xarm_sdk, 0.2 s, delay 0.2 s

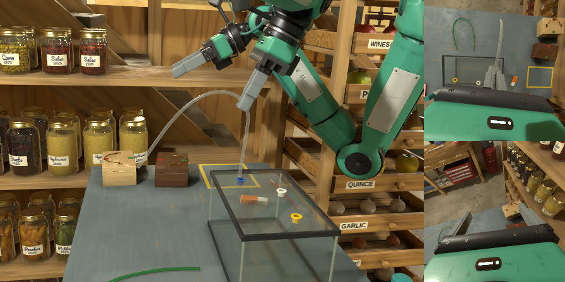R 564 -365 292, 85 14 -51, 13 -99 -5, 110. L 417 -173 265, 42 6 -91, 12 -99 0, 5. Camera 438 537 414, 5 -95 -30, -100 -6 5
right.set_servo_cartesian([563.8, -364.7, 292.1, -174.8, -59.5, 3.0])
right.set_gripper_position(850)
left.set_servo_cartesian([417.3, -173.2, 264.8, -179.7, -24.9, 6.9])
left.set_gripper_position(37)

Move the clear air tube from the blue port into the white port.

right.set_servo_cartesian([563.8, -364.8, 292.6, -174.8, -59.5, 3.0])
left.set_servo_cartesian([368.4, -159.6, 276.6, -179.5, -25.4, 6.9])
left.set_gripper_position(0)
